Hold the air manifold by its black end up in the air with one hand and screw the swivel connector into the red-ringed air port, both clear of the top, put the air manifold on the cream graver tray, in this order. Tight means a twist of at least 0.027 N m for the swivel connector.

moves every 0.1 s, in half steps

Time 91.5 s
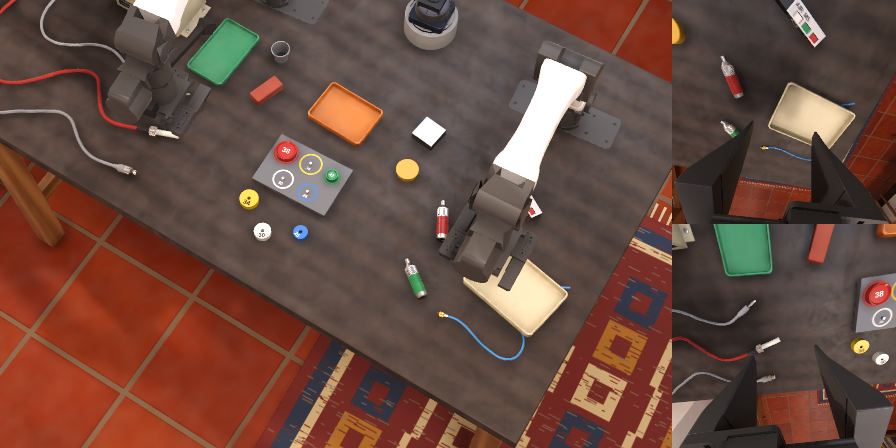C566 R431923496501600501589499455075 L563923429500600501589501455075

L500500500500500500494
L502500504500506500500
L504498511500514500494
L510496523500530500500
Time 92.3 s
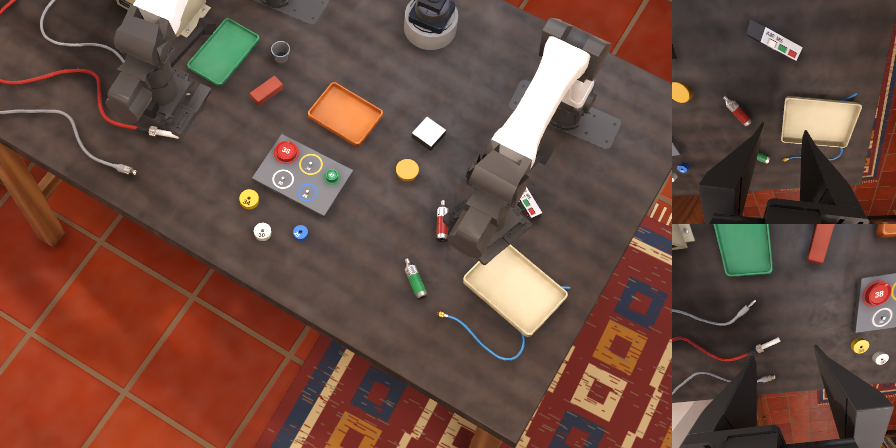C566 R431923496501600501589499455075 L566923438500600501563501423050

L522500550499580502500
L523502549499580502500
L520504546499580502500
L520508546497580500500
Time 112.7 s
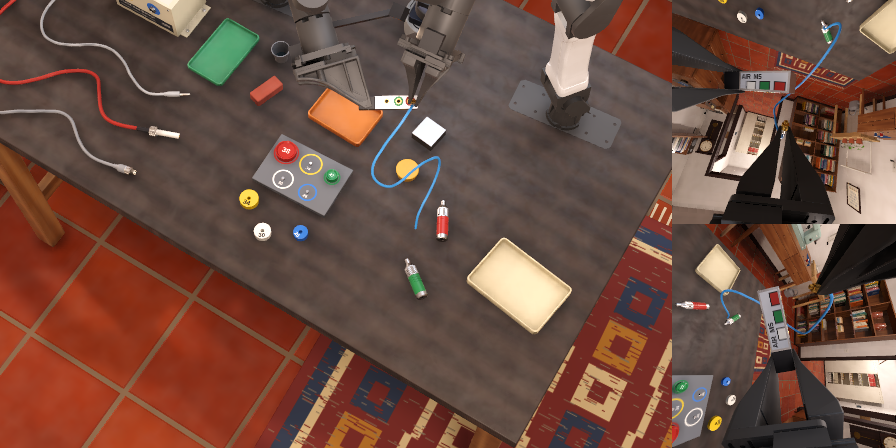C566 R510872463527538411494409460021 L525860458460562432590514459008

L494508513
L499502502
hold
hold
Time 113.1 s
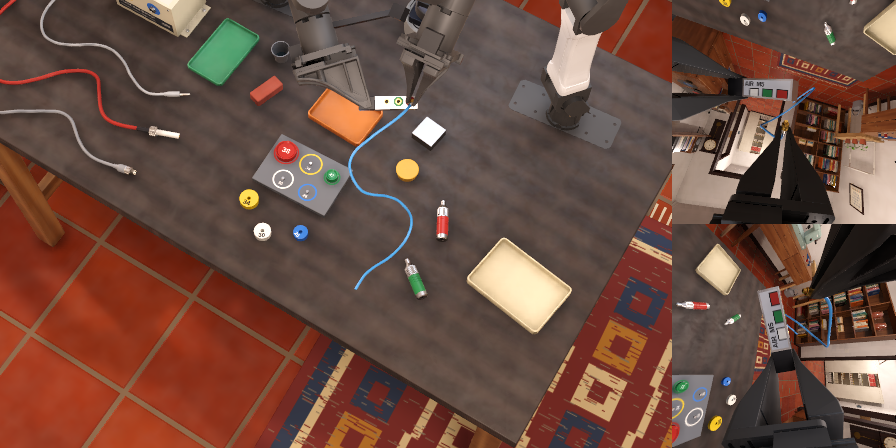C566 R510872463527538411494409459021 L525861459458561432590515458008

hold
hold
hold
hold
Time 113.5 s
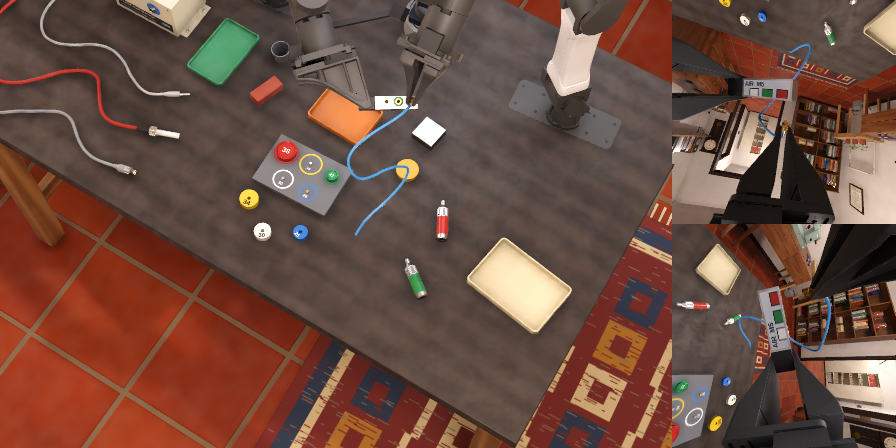C566 R510872463527538411494409459021 L525861459458561433590515458008

hold
hold
hold
hold
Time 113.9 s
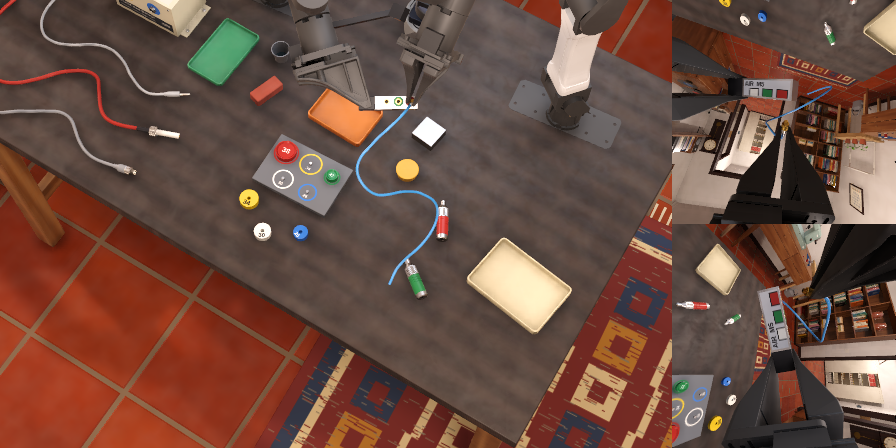C566 R510872463527538411494409459021 L525861459458561433590515458008

hold
hold
hold
hold
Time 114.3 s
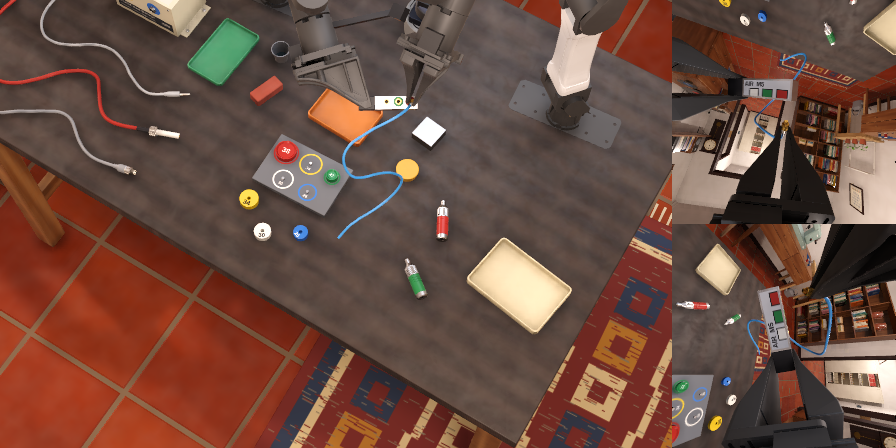C566 R510872463527538411494409459021 L525861459458561433590515458008

hold
hold
hold
hold
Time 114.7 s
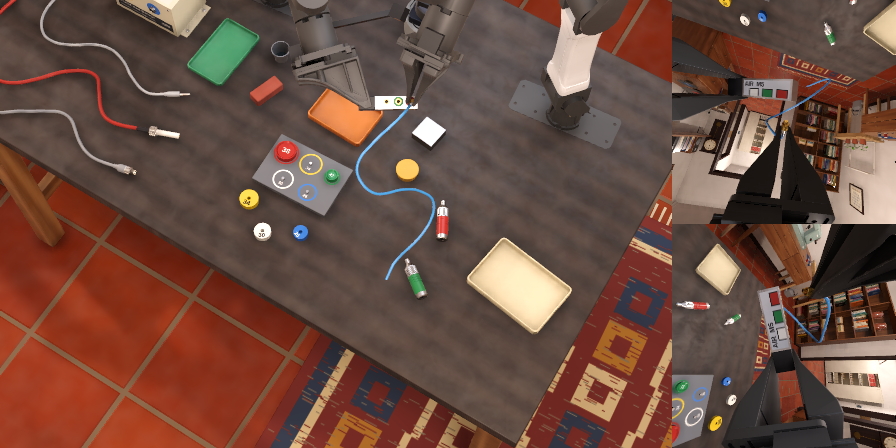C566 R510872463527538411494409459021 L525861459458561433590515458008

hold
hold
hold
hold
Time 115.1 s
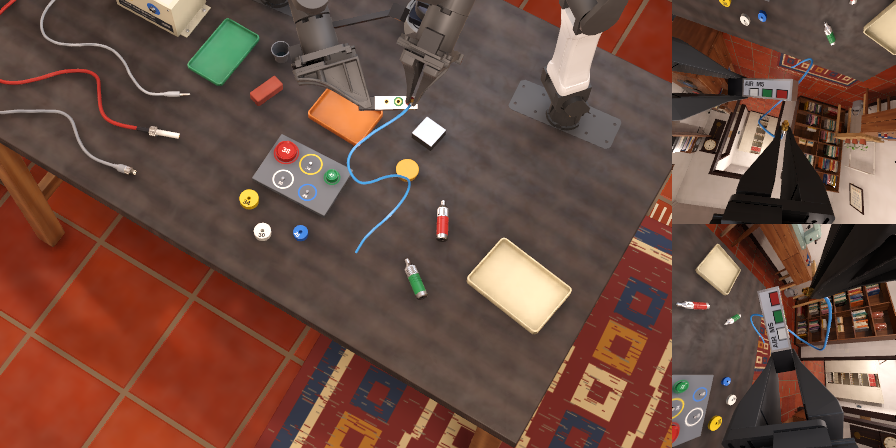C566 R510872463527538411494409459021 L525861459458561433590515458008

hold
hold
hold
hold
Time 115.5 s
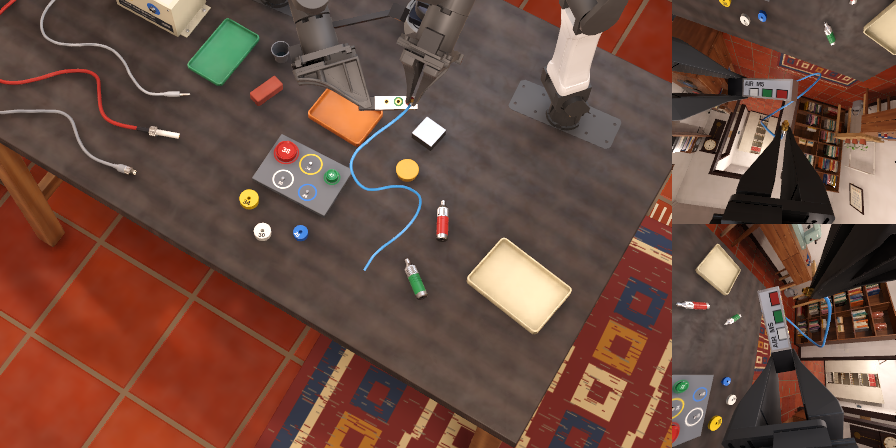C566 R510872463527538411494409459021 L525861459458561433590515458008

hold
hold
hold
hold
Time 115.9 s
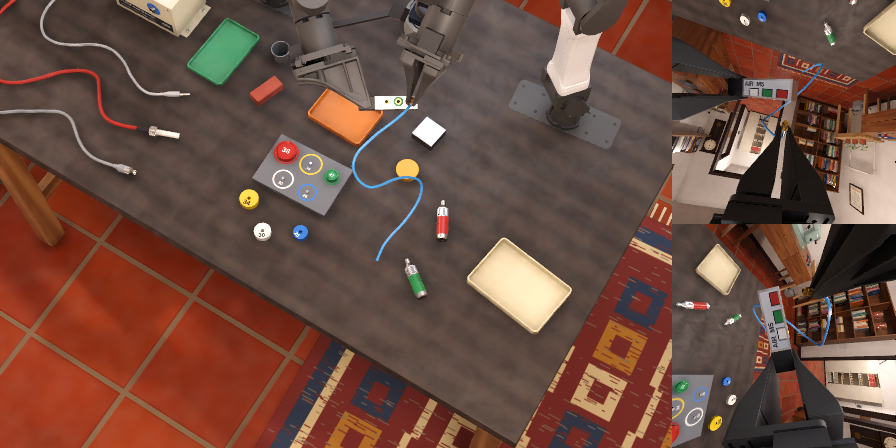C566 R510872463527538411494409459021 L525861459458561433590515458008

hold
hold
hold
L500498503499500504500
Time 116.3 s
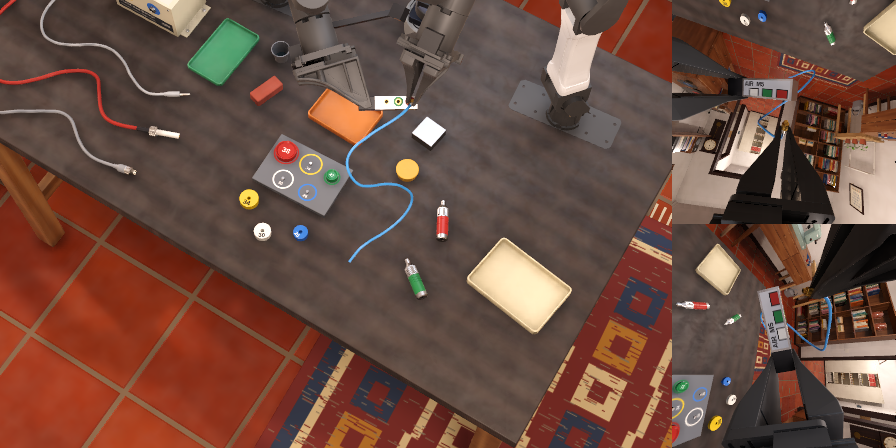C566 R510872463527538411494409459021 L525861459458561433590515458008

L499500507499498507500
L499506514502494514500
L495508519504492518500
L496510518502492517500
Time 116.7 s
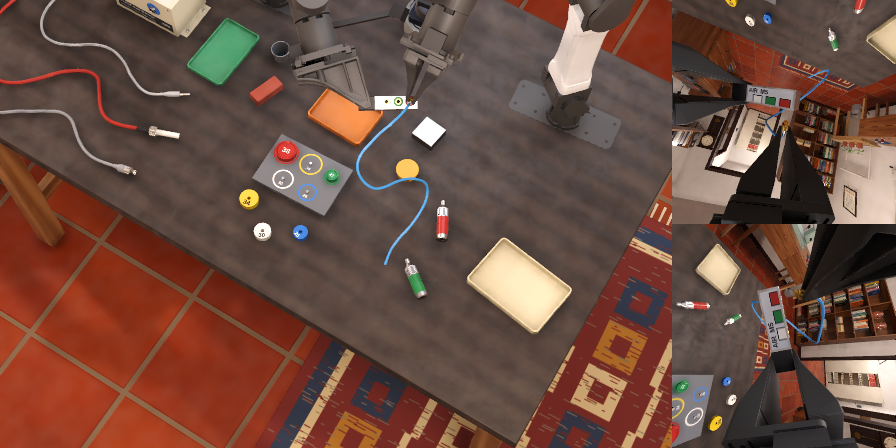C566 R510872463527538411494409459021 L525863461457560433590521461008

L497506513502494514500
hold
L500498503
hold
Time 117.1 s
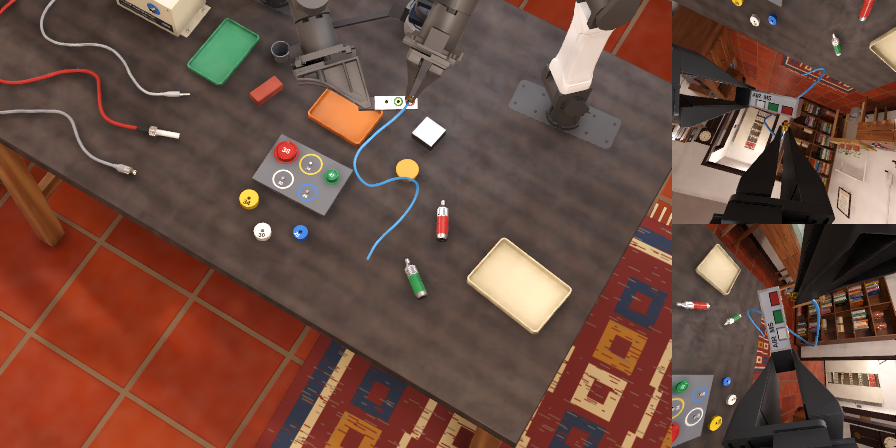C566 R510872463527538411494409459021 L525864462456559432589524463008

hold
hold
hold
hold
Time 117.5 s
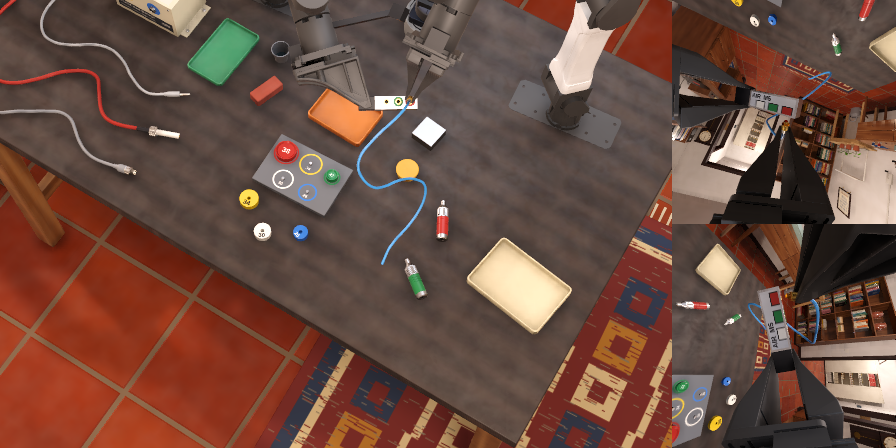C566 R510873463527538411494409459021 L525865462456559432590524463008

R493474499491504495500
R491474498
R491476498
R491476498491504495500
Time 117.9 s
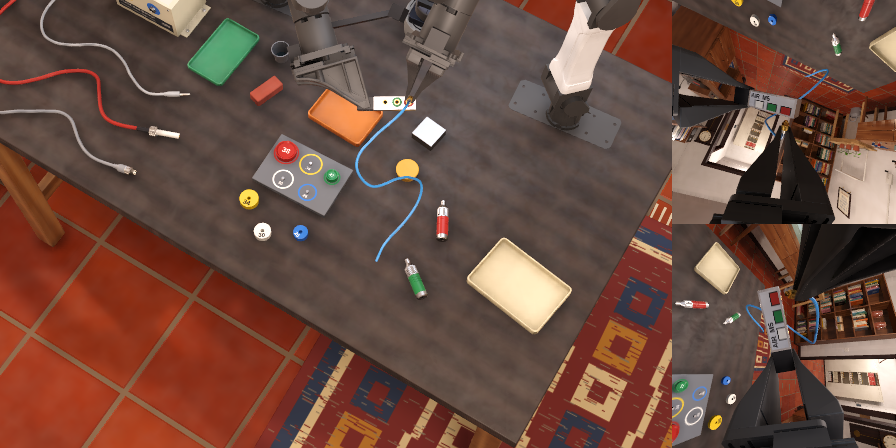C566 R509873463526538411494409460021 L525865462456559432590524463008

hold
R496474499
hold
hold
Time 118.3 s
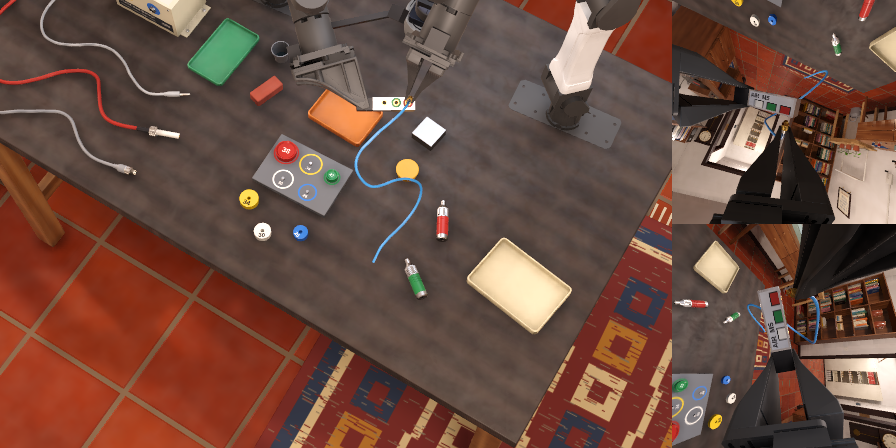C566 R509873463526538411494409460021 L525865462456559432590524463008

hold
L499494502499498504500
L497494500501496506500
hold
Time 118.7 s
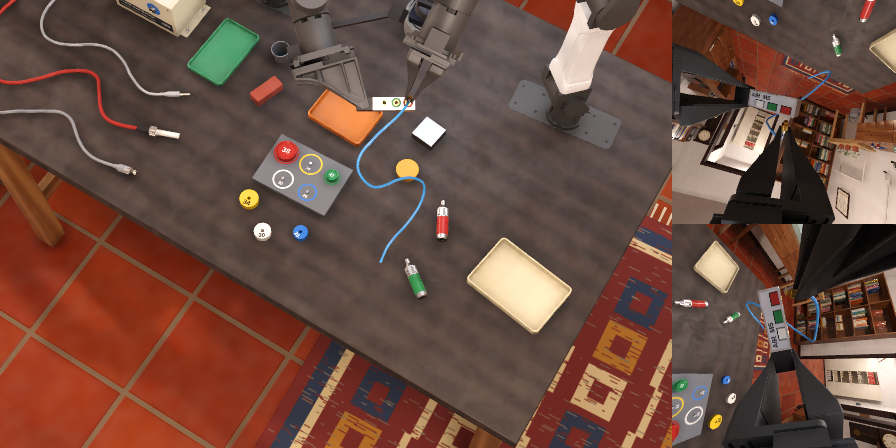C566 R509873463526538411494409460021 L524865462456559432590525464008

L499494502499498504500
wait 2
R497466498488502496500
R497458495484502495500
R498452493481502492500
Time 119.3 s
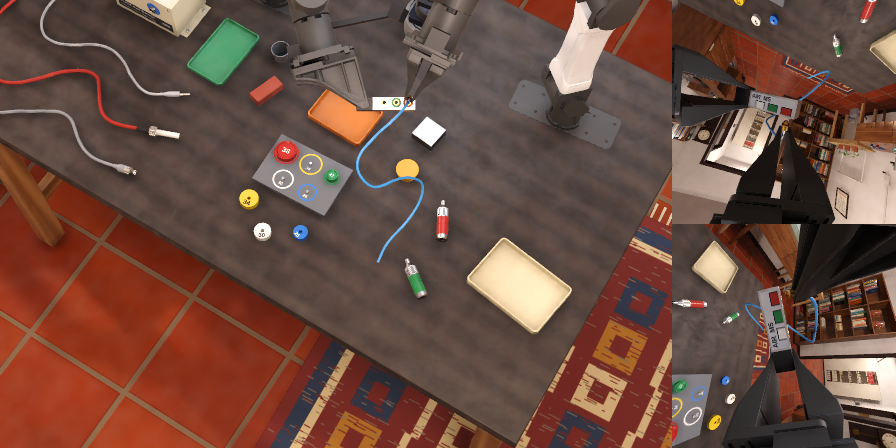C566 R509872463526537411494408460021 L524864463456559432590526464008

R498448493481502492500
hold
R498452496482502494500
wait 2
R496466499489502494500
R498478503495502496500
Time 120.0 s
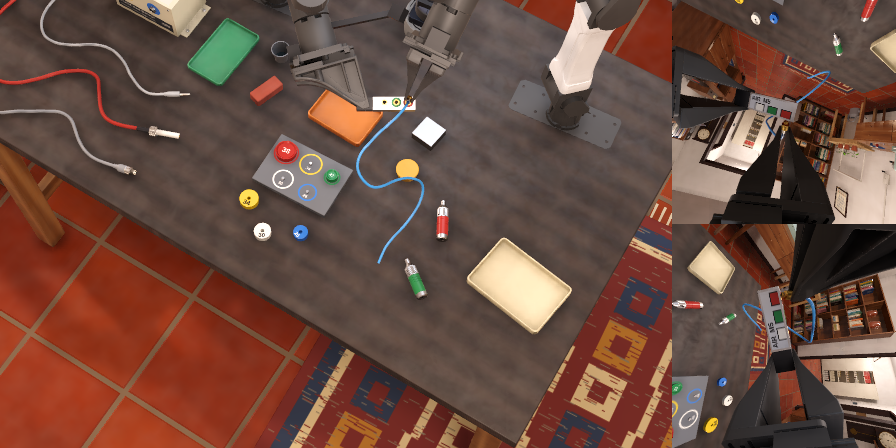C566 R509871462526535410494408462021 L524864462456559432590526464008

R501480506495500496500 L502496501497502500500
R501478506497498495500 L503496500495504496500
hold
R503474505 L502496501497504498500
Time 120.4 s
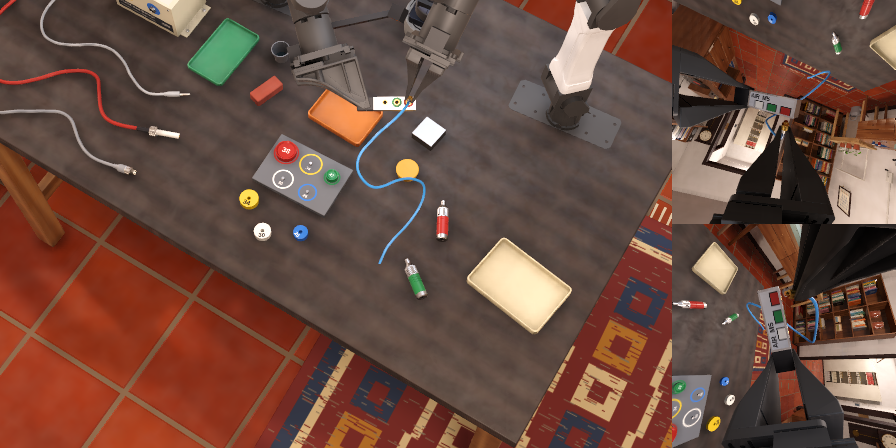C566 R509872463527537411494408461021 L525864462456559432590524462008

L502496501
hold
hold
hold
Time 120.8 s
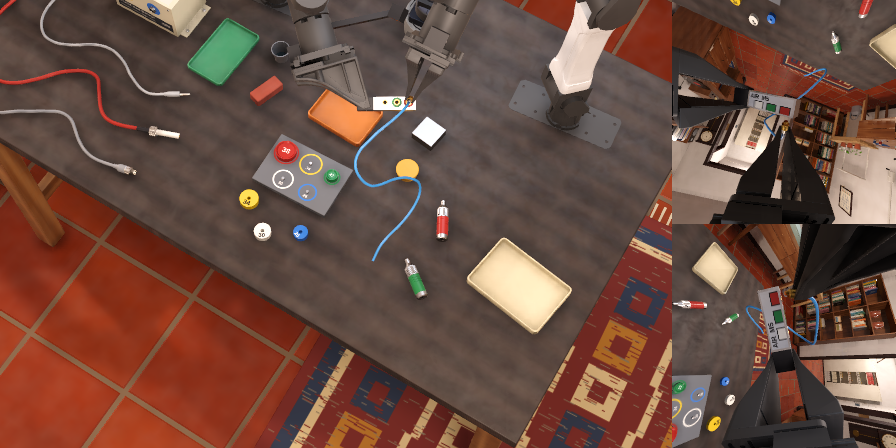C566 R509872463527537411494408461021 L525864462456559432589523462008

hold
R499454502489500494500 L499480502498500506500
R500440500485500493500 L499466502495500509500
R502438501 L499466502496500512500
hold
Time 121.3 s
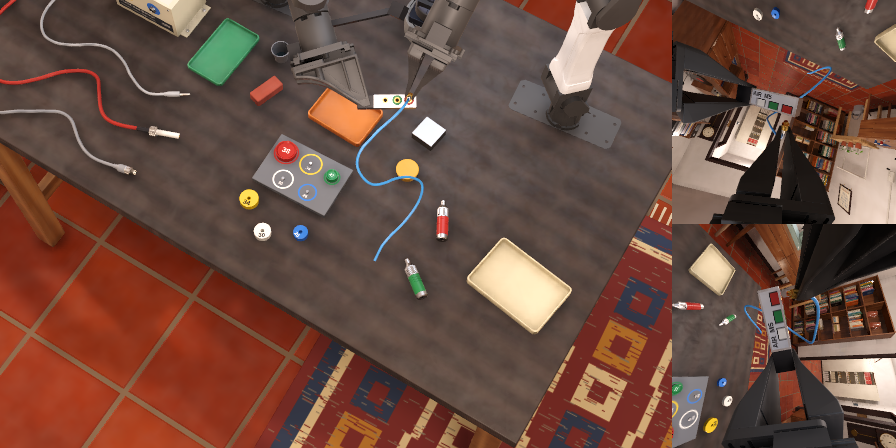C566 R510870463527535410493408462021 L525861462454556431589525462008

hold
hold
hold
hold
R500454500488498493500
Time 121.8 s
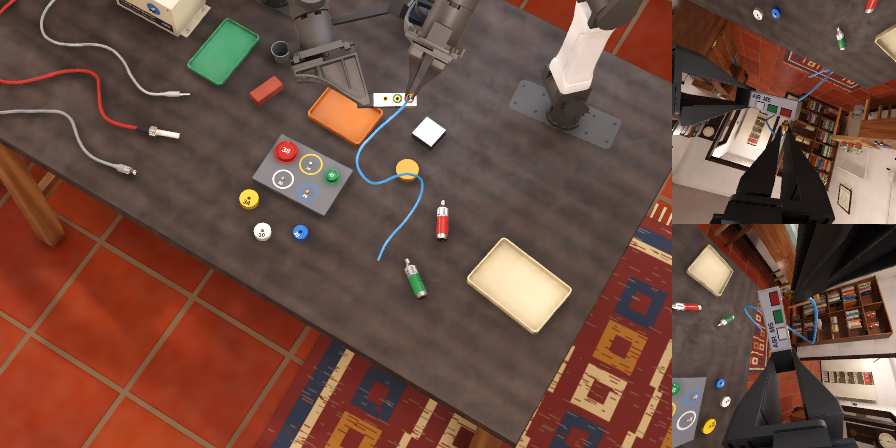C566 R509869463527534410493407463021 L525861462454556431589526462008

R501446498483498492500
R501442498481500492500
R501438496479500491500
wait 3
R502454501487500494500
R500466503491500495500 L500488503498502503500
R498470503494500495500 L502488501
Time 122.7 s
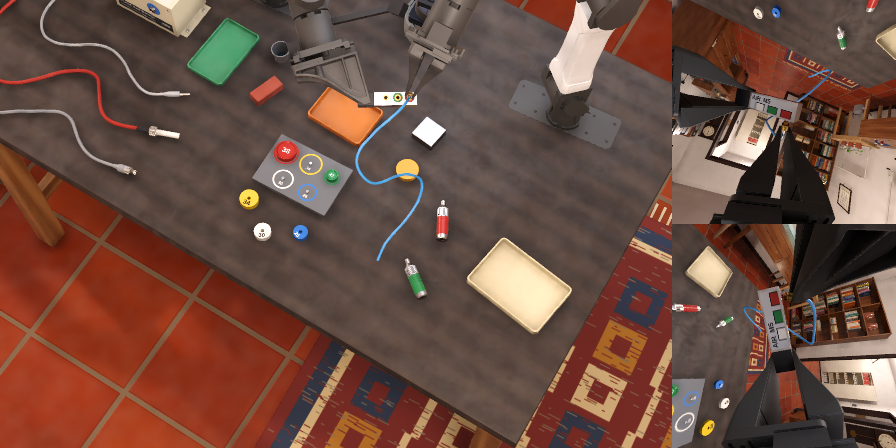C566 R509869463527534410493407463021 L524861462454556431589526461008

R500468503493500492500 L502488501497502500500
R500466503
hold
L500494500497502500500
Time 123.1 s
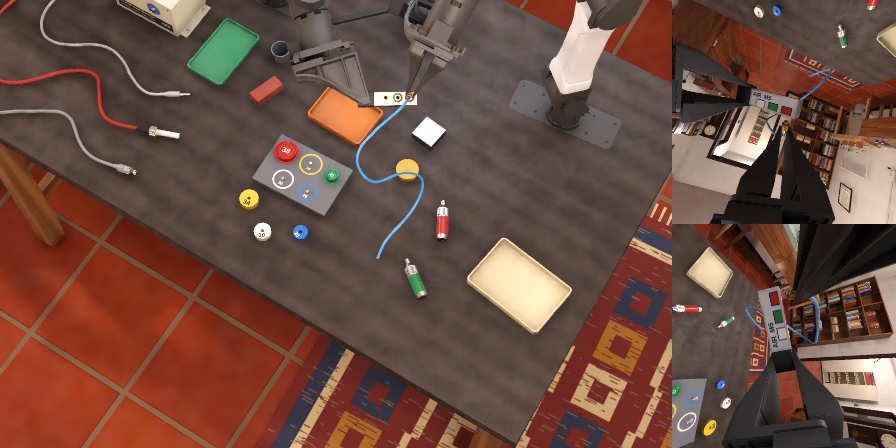C566 R509869463527534410492407463021 L525860462454556431588526461008

hold
L499496502
hold
hold
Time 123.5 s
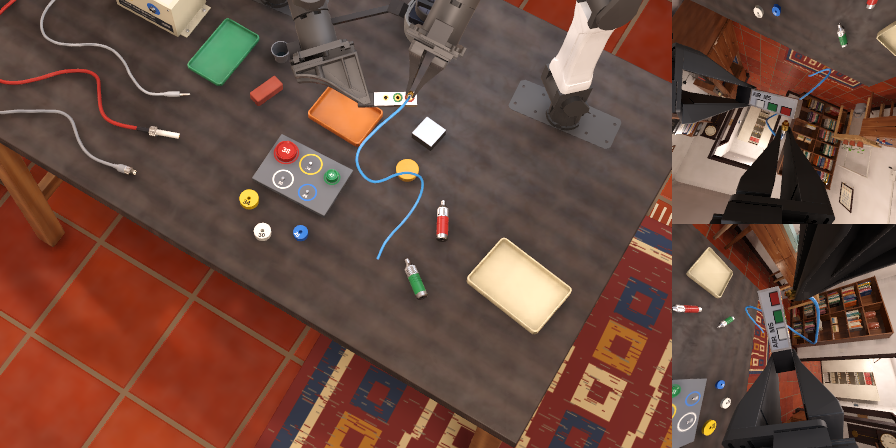C566 R509869463527534410492407463021 L525860462453556431588525461008

hold
R500468503491500498500 L500500500
R499470504490498503500 L500504500498502499500
R498470503
hold
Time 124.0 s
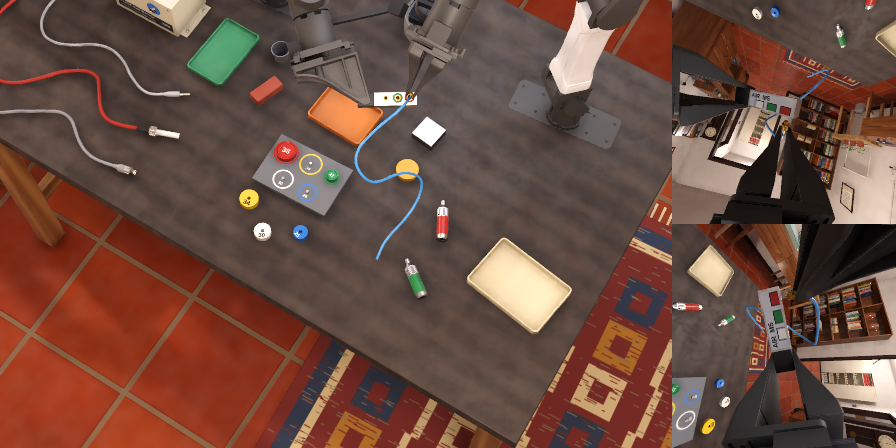C566 R509869463527534410495407463021 L525861462454556431589524460008

hold
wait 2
R500458500487500497500
R501450498482500496500
R500442497479500494500
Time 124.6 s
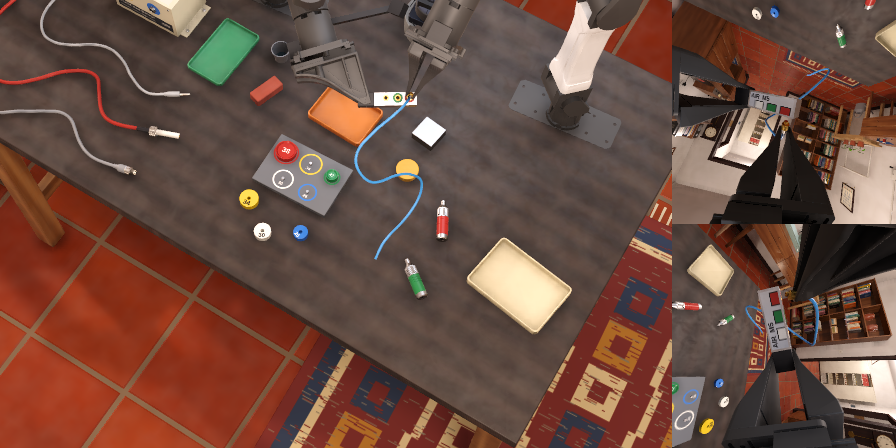C566 R510869463528534410495407464021 L525861462454556431589524460008

R499438494478500493500
hold
hold
R500452500484500495500 L501488498493500505500
R500458500488500496500 L502482497487502510500
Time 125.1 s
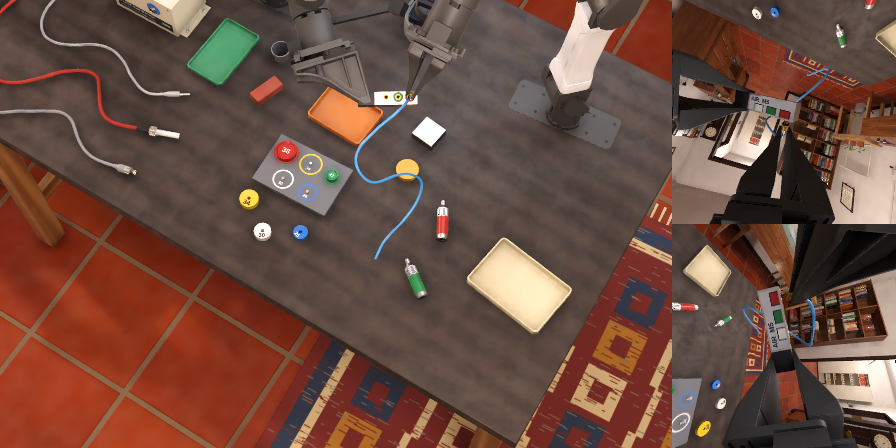C566 R510868462527532409495406465021 L525861462454555431588524460008

R500460503 L504480495476502517500
R499460502 L504482498467502525500
L502486501458502531500
L502490501454504535500
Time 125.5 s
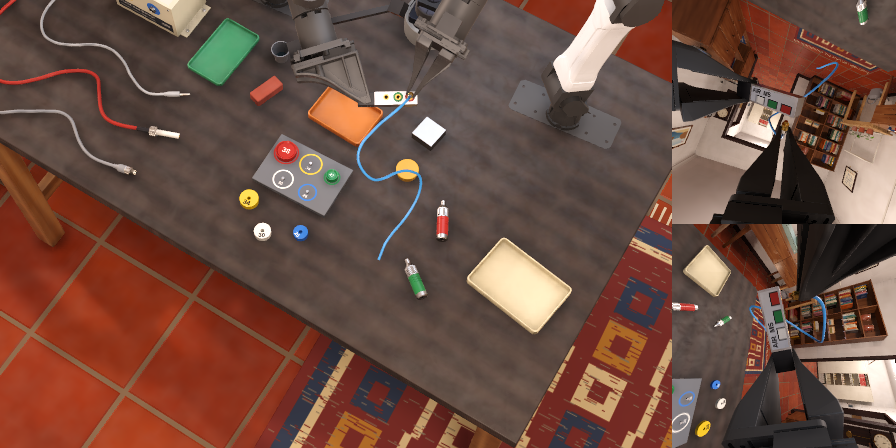C566 R510868462527532409495406465021 L525858462447537424585528455008

L503496502454504535500
L505498504457502532500
L503500505467500525500
L503502505478500518500
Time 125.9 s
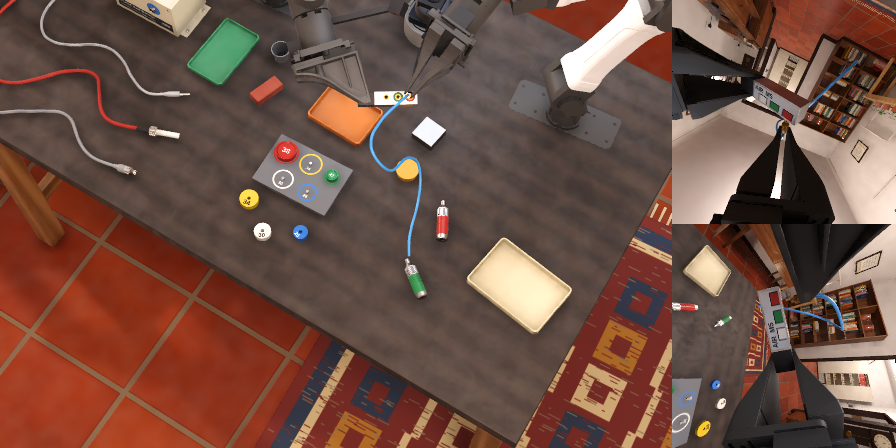C566 R510868462528532409495406465021 L525858462441507419578531446008

L503500502487500510500
hold
hold
L503500502
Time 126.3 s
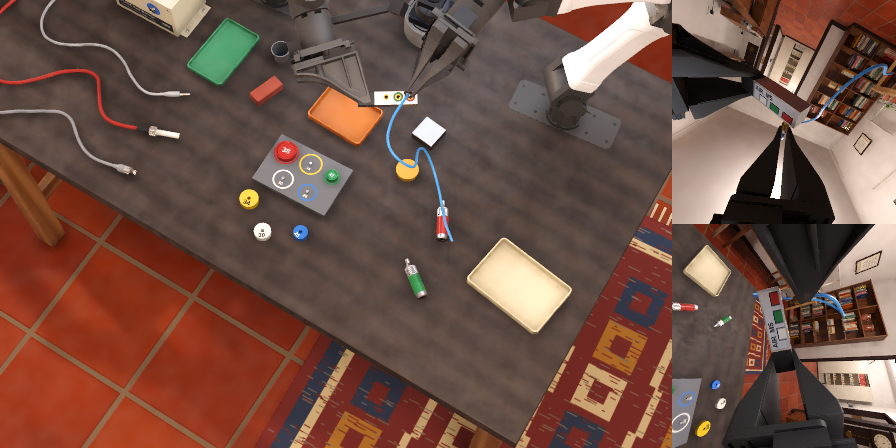C566 R510868462528532409495406465021 L525858462441501419577532444008

hold
hold
hold
hold
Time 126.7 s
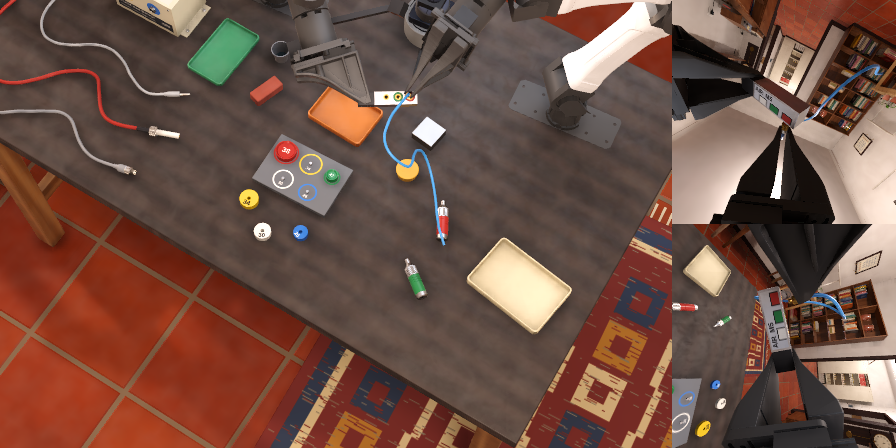C566 R510868462528532409495406465021 L525858462441501419577532444008

hold
hold
hold
hold
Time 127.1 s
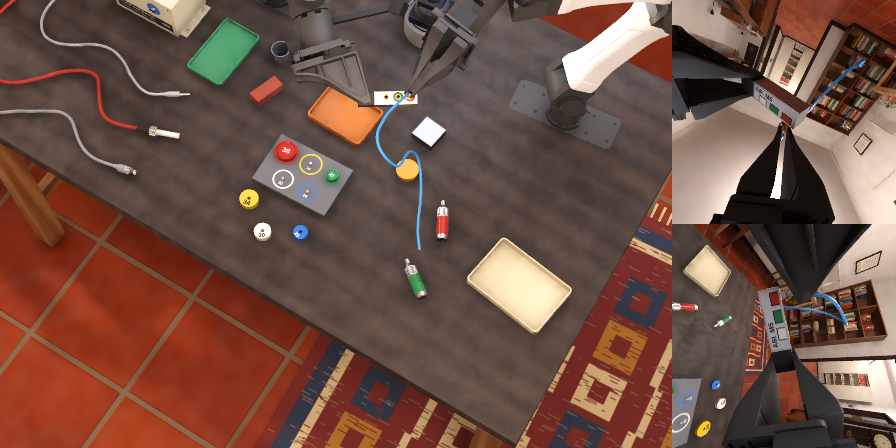C566 R510868462528532409495406465021 L525858462441501419577532444008

hold
hold
hold
hold
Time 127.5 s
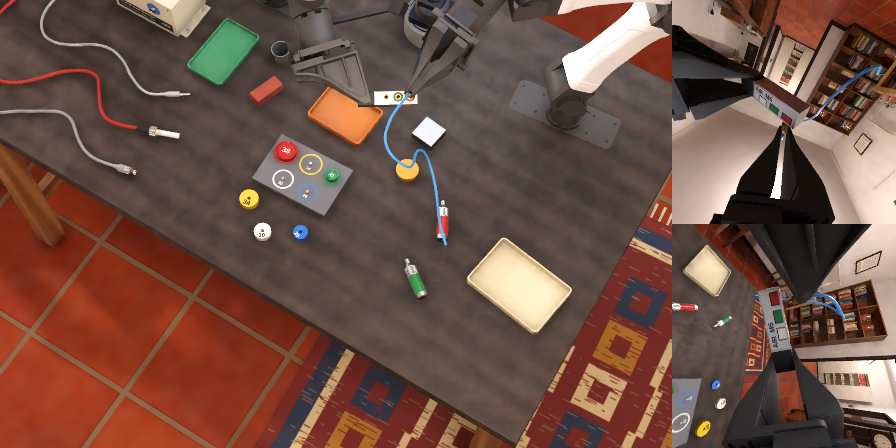C566 R510868462528532409495406465021 L525858462441501419577532444008

hold
hold
hold
hold
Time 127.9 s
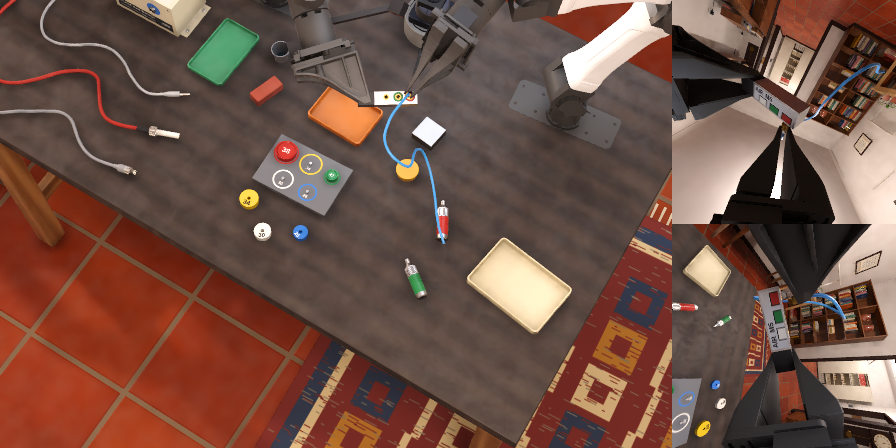C566 R510868462528532409495406465021 L525858462441501419577532444008

hold
hold
hold
hold
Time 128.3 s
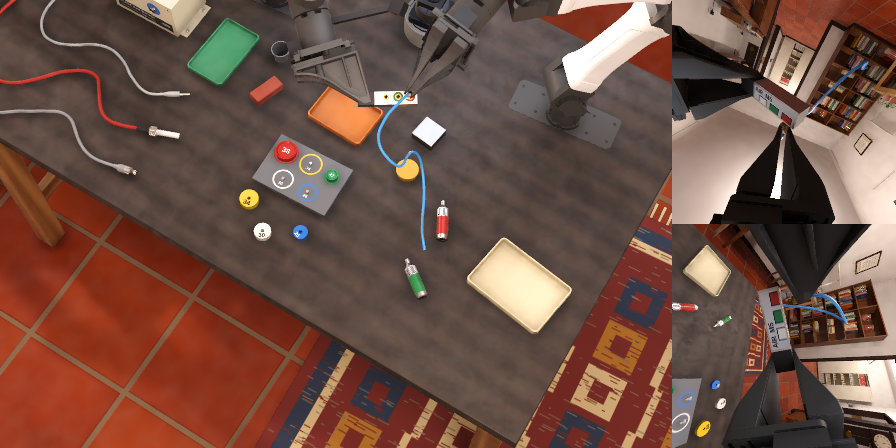C566 R510868462528532409495406465021 L525858462441501419577532444008

R496460499487502497500
R491460495487506497500 L503498500497500500500
hold
hold
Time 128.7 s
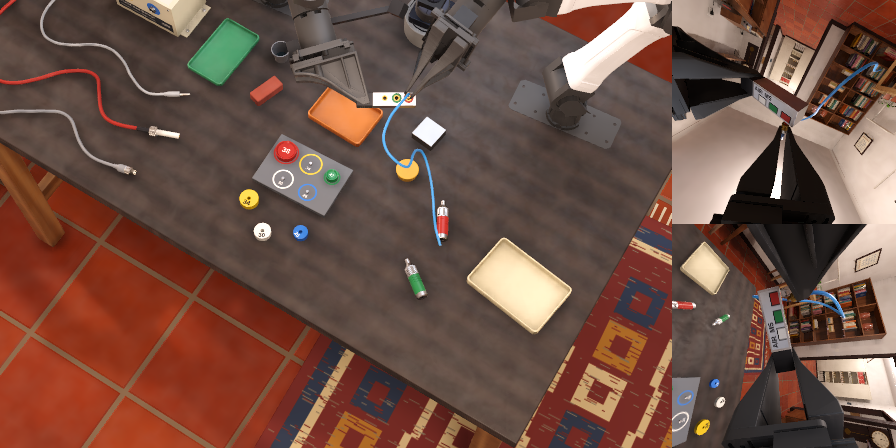C566 R509868462526532409495406466021 L526858462441501419577531444008

R496462499
hold
hold
hold
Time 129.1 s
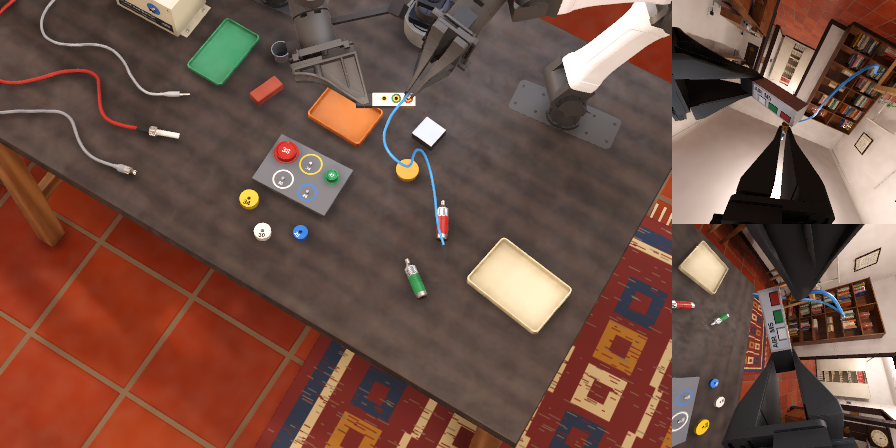C566 R509868462525532409495406466021 L525859462441501419577531444008

R497462500
hold
hold
hold
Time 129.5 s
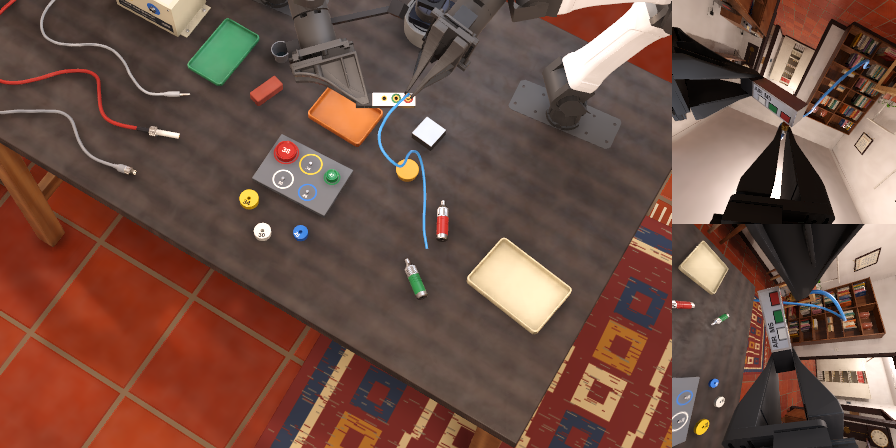C566 R509868462525532409495406466021 L525859462441501419577531444008

hold
L503502500
L503508500498500499500
L502512501
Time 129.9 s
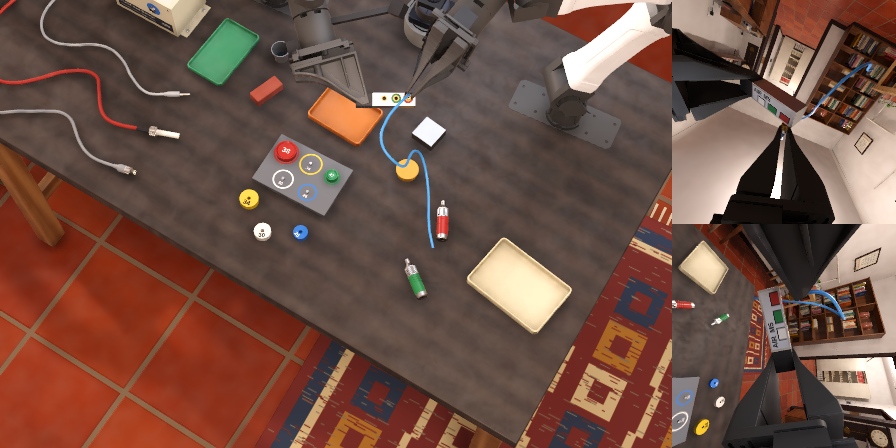C566 R509868462525532409495406466021 L526859462441501419577530444008

L500512500500500497500
hold
hold
hold
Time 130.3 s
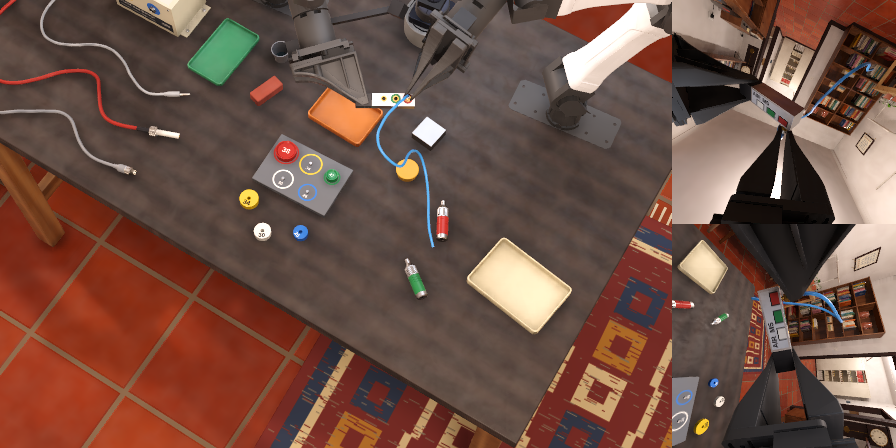C566 R509868462525532409494406466021 L525860462441502419577530444008

hold
hold
hold
hold
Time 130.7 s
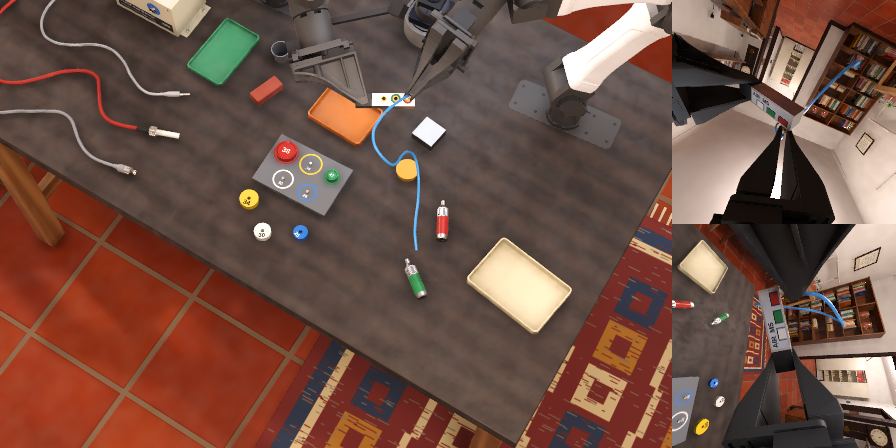C566 R509868462525532409495406466021 L525860462441502419577530444008

hold
hold
hold
hold
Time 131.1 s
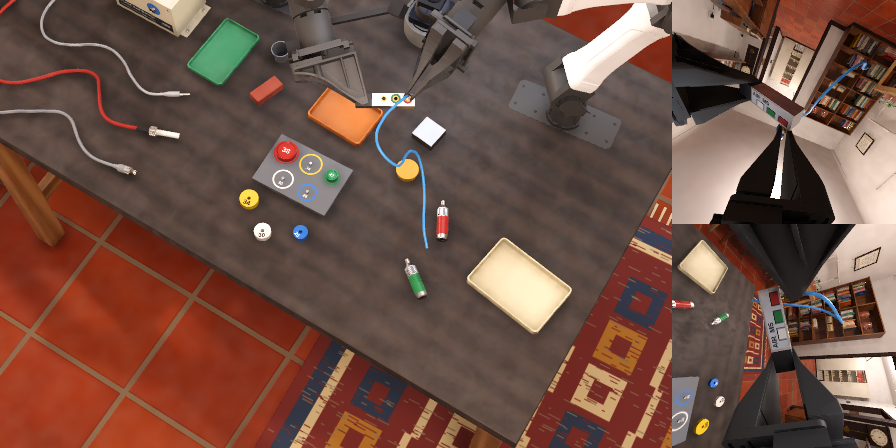C566 R509868462525532409495406466021 L525860462441502419577530444008

hold
hold
R501468493489494494500 L502506501498506503500
R501472486489486491500 L502508504498514509500
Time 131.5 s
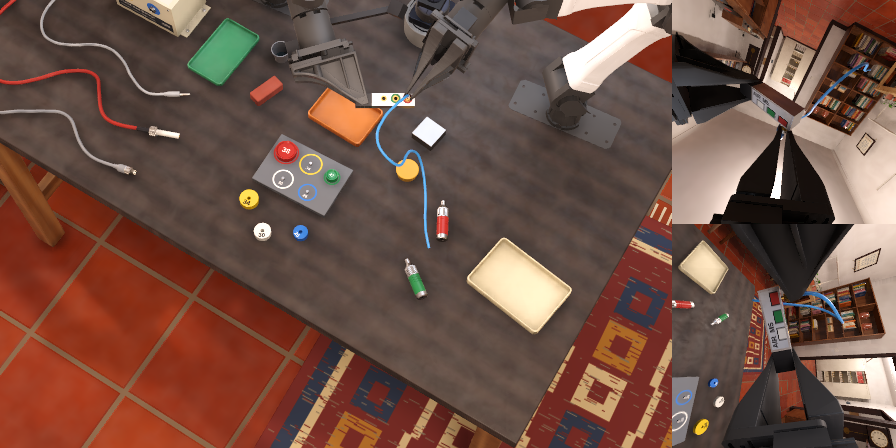C566 R508868462527532409495406466021 L526860462440500420576531443008

R504474478487474487500 L501508506497528513500
R505472471486464482500 L499508504496538518500
R506472469488458480500 L498506503497546520500
R507472472488458480500 L496504505497548520500
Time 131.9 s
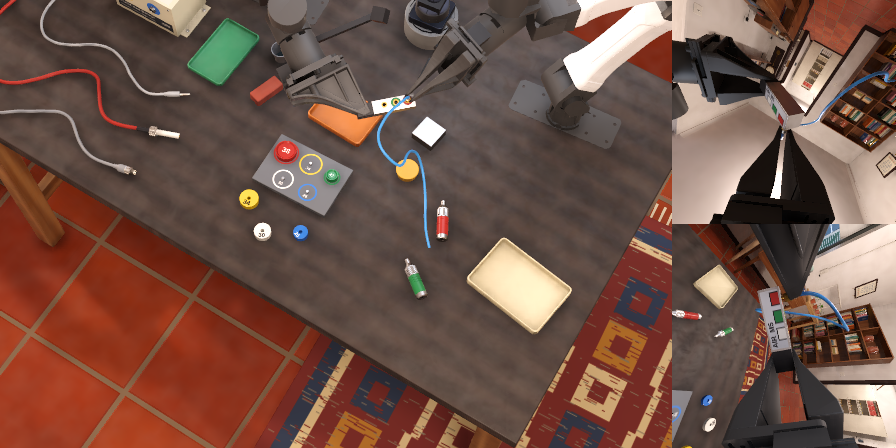C566 R510870458547529417497406466021 L526861462425492435559535427008

R507468478488464480500 L498502506498542516500
R506466482488472483500 L501502506497532513500
R504462488488484486500
hold
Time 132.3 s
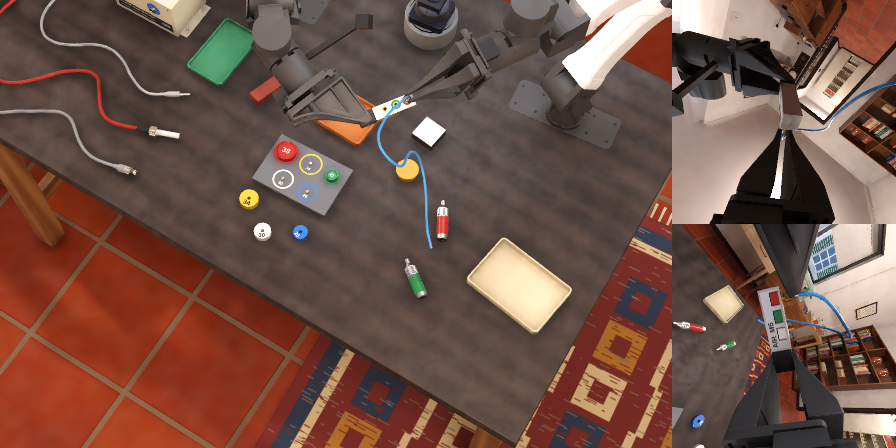C566 R511871456561525424497406466021 L526861463415486449544536418008

hold
R500460490491494488500 L498504503503508505500
R503462487491486485500 L496506505504516508500
R509466482491474483500 L495508503503530512500
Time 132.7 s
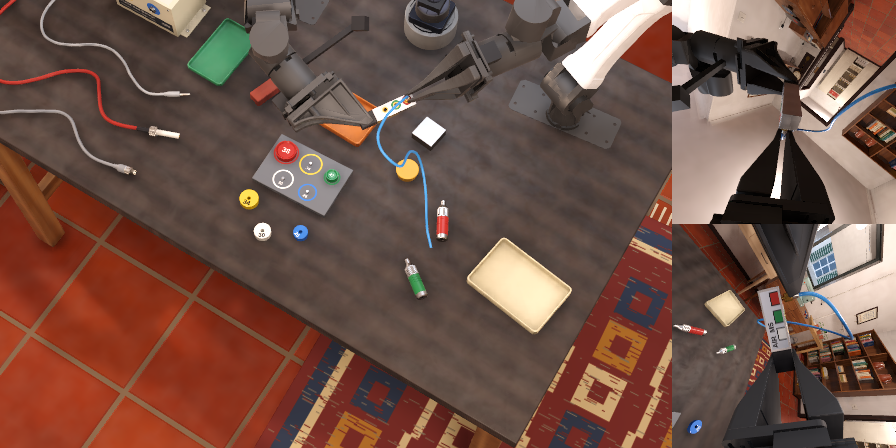C566 R511871455565524428497406466021 L526861463413484453539537416008

R512470479490462480500 L493508502502542517500
R517472475491452475500 L493506502501554521500
R523476477493446474500 L496504505500560523500
R529480482493444477500 L501504506500562523500
